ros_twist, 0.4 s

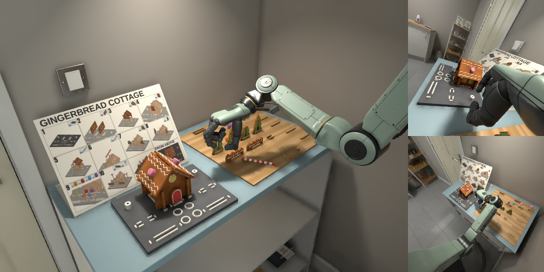R 495 338 100, -18 37 -91, 17 93 34, 15, tips 22 32 129, 23 79 130, 8 53 90, -13 48 80. Camera -253 689 631, 80 -32 -50, -39 -92 -4

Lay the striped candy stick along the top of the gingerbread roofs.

twist: {linear: {x: 0.013, y: -0.114, z: -0.036}, angular: {x: -0.25, y: -0.21, z: 0.34}}
gripper: {position: 0.013}
thumb: {thumb_x: 0.001, thumb_y: -0.001, thumb_z: -0.001}
index: {index_x: 0.002, index_y: -0.006, index_z: -0.002}
middle: {middle_x: 0.000, middle_y: 0.000, middle_z: 0.000}
ring: {ring_x: 0.000, ring_y: 0.001, ring_z: -0.003}
